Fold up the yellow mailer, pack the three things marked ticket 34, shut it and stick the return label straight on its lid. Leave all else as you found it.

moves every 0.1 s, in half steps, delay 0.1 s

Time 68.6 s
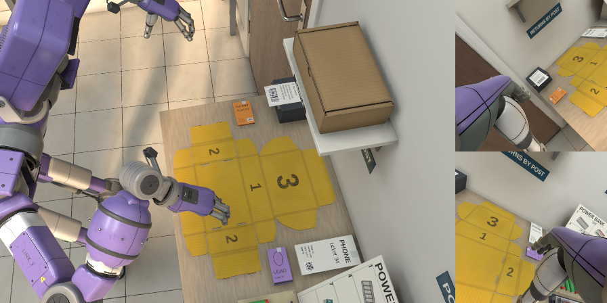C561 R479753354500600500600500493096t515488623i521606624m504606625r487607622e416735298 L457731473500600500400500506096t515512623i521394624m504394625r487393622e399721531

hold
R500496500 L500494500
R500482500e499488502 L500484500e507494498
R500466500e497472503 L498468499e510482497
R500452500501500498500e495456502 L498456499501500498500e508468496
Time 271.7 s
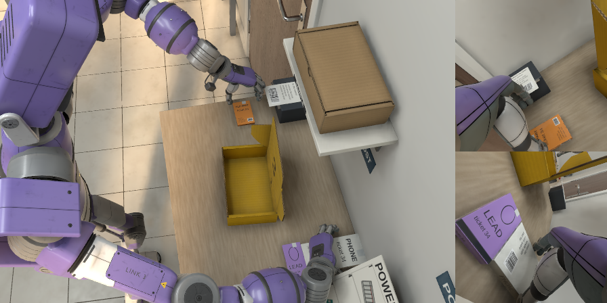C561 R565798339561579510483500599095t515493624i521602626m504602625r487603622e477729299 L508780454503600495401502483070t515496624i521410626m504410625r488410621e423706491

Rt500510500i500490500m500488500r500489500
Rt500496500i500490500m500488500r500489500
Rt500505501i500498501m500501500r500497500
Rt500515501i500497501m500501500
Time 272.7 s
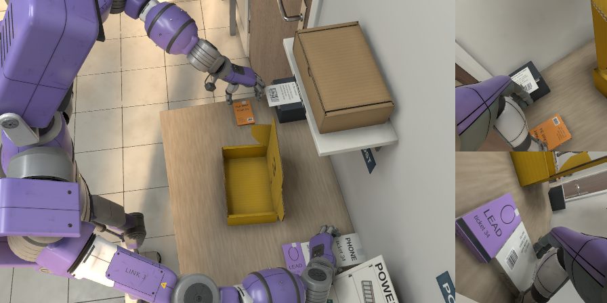C561 R565798339561579511483500599077t515503625i521595626m504594625r487590622e477729299 L508780454503600495401502483070t515496624i521410626m504410625r488410621e423706491

hold
R499488502
R499470502
R496438499
R486418497501502498500t500516500i499488501m501499500
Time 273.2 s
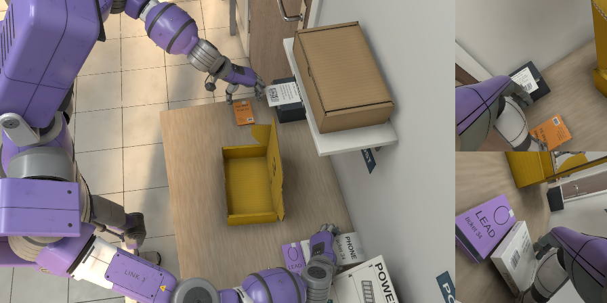C561 R565794339561579510483500599075t515503625i522595626m503591625r487590622e476728297 L508780454503600495401502483070t515496624i521410626m504410625r488410621e423706491

R468420493507512498500
R450442491513522498500
R444468491518530498500
R445484494520532498500
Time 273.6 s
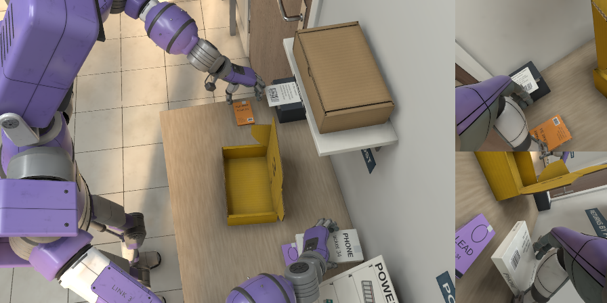C561 R558780338563577508494495600075t515503625i522595626m504591625r487590622e471719280 L508780454503600495401502483070t515496624i521410626m504410625r488410621e423706491

R455494495517526499500
R469496498513518498500
R479494499509514499500
R477496505509510499500
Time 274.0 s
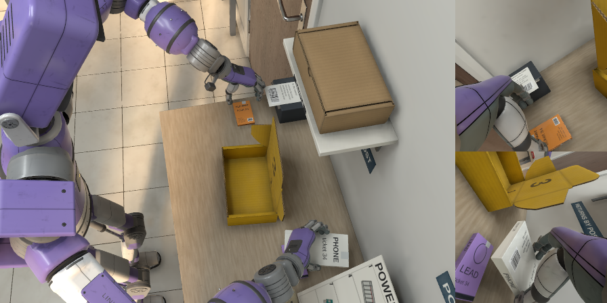C561 R550779336565576505511484598075t515503625i522595626m504591625r487590622e465714270 L508780454503600495401502483070t515496624i521410626m504410625r488410621e423706491

R478494503509510499500
R465496497513518500500
R456490487518530498500
R446498484518534498500e482482479
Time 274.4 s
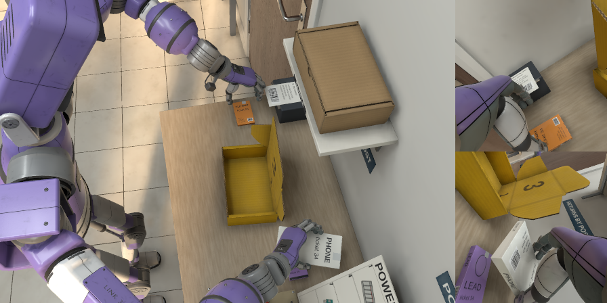C561 R544777336566575504521476595075t515503625i522595626m504591625r487590622e467702269 L508780454503600495401502483070t515496624i521410626m504410625r488410621e423706491

R444498485518536498500e466514469
R444494489520534498500e462526470
R444492491520534498500t502516500i497488501e466522476
R446492498515534501500e477518486
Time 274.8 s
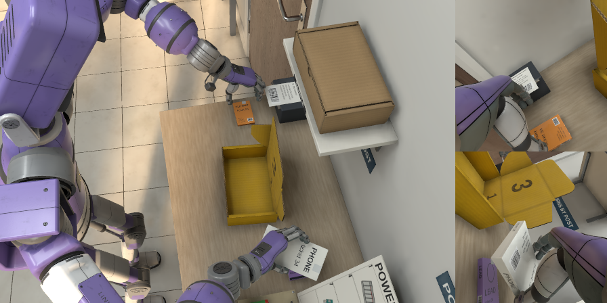C561 R532776333568574498544463582075t515503625i522595626m504591625r487590622e462702264 L508780454503600495401502483070t515496624i521410626m504410625r488410621e423706491

R446490505508536507500e491516497
R451490515497532516500e509506510
R457494521488526523500e530496523
R462490529483524526500
